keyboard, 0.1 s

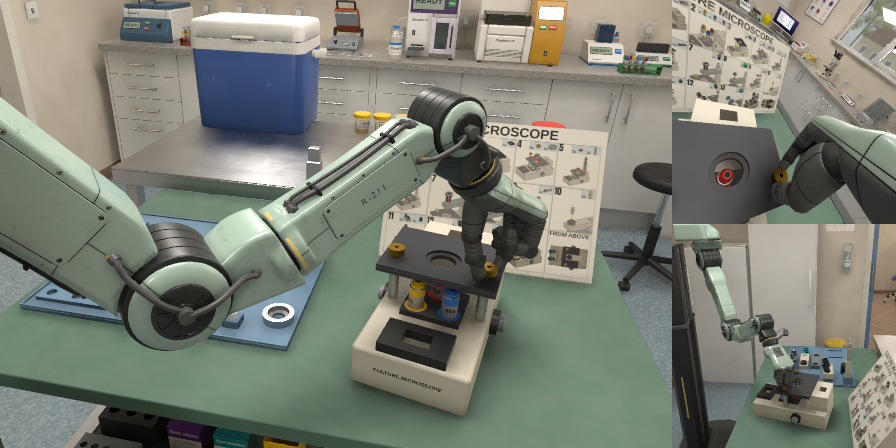R 233 391 656, 1 100 1, 90 -2 44, 9, tips 17 36 149, 21 74 150, 8 54 84, -14 50 75. Camera 561, 1 45 89, 100 -3 0

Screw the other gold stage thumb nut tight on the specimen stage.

> z5 thumb 0 -3 1 index 0 3 1
